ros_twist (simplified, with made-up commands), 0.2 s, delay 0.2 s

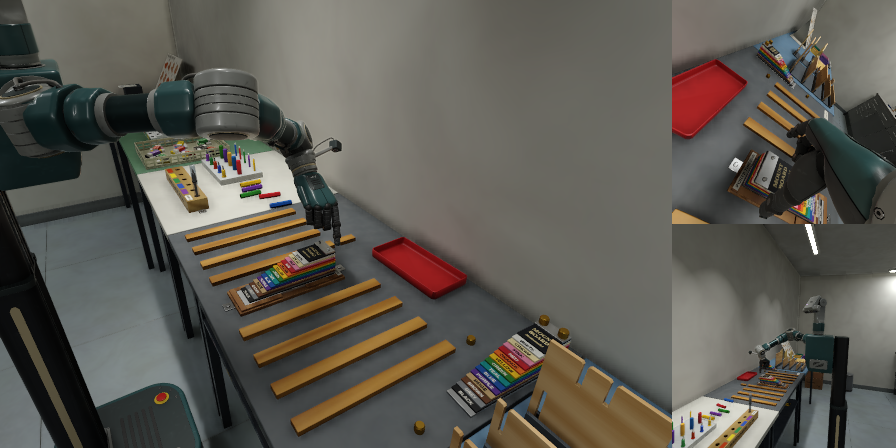R 546 -297 125, 0 -2 -100, -1 -100 2, 71, tips 15 -12 123, 15 105 124, 6 43 77, -10 40 66, -22 39 59. Base. Camera 119 -1028 598, 47 75 -47, 85 -53 0

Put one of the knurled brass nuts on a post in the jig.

twist: {linear: {x: 0.001, y: 0.008, z: 0.002}, angular: {x: 0.00, y: 0.00, z: 0.00}}
gripper: {position: 0.071}
thumb: {thumb_x: 0.000, thumb_y: 0.000, thumb_z: 0.000}
index: {index_x: 0.000, index_y: 0.000, index_z: 0.000}
middle: {middle_x: 0.000, middle_y: 0.000, middle_z: 0.000}
ring: {ring_x: 0.000, ring_y: 0.000, ring_z: 0.000}
little: {little_x: 0.000, little_y: 0.000, little_z: 0.000}
cmd_vel: {linear: {x: 0.000, y: -0.038}, angular: {z: 0.00}}
